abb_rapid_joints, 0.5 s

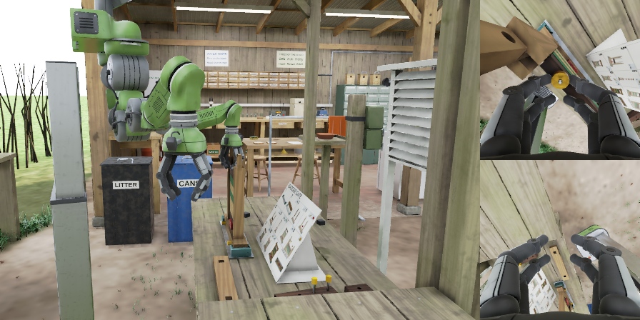R joints 83 8 85 22 116 153 -115, 139 -676 1137, 1 0 -100, -85 53 -1, 34, tips 19 -25 147, 18 25 147, -18 24 146, -18 -25 147. L joints -11 5 65 36 129 136 -97, 559 102 1027, 0 0 -100, 54 -84 -1, 24, tips 18 20 147, 18 -20 147, -18 -14 145, -18 14 145. Torso joints 832. Base. Camera -75 -1495 1364, 38 91 -18, 92 -39 1
T_ROB_R: MoveAbsJ [83.5,7.8,85.1,21.7,116.3,153.0,-115.4], vmax, fine, tool0;
T_ROB_R: g_MoveTo 34.3;
T_ROB_R: Set_thumb [18.8,-25.2,146.6];
T_ROB_R: Set_index [18.4,25.0,146.7];
T_ROB_R: Set_middle [-18.4,24.4,146.3];
T_ROB_R: Set_ring [-18.4,-24.8,146.7];
T_ROB_L: MoveAbsJ [-11.2,4.9,65.2,36.3,129.1,135.6,-96.6], vmax, fine, tool0;
T_ROB_L: g_MoveTo 23.7;
T_ROB_L: Set_thumb [18.5,19.7,146.7];
T_ROB_L: Set_index [18.4,-20.0,146.8];
T_ROB_L: Set_middle [-18.4,-14.0,144.8];
T_ROB_L: Set_ring [-18.4,13.6,144.9];
Set_torso [831.8];
Set_base [0.0,0.0,0.0];

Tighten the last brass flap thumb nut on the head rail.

T_ROB_R: Set_index [18.4,25.5,146.5];
T_ROB_R: Set_middle [-18.4,24.7,146.4];
T_ROB_R: Set_ring [-18.4,-24.3,146.8];
T_ROB_L: MoveAbsJ [-11.6,9.5,56.8,42.0,127.1,138.9,-62.2], vmax, fine, tool0;
T_ROB_L: g_MoveTo 26.5;
T_ROB_L: Set_thumb [18.5,20.8,146.6];
T_ROB_L: Set_index [18.4,-21.7,146.8];
T_ROB_L: Set_middle [-18.4,-14.6,144.1];
T_ROB_L: Set_ring [-18.4,14.2,144.1];
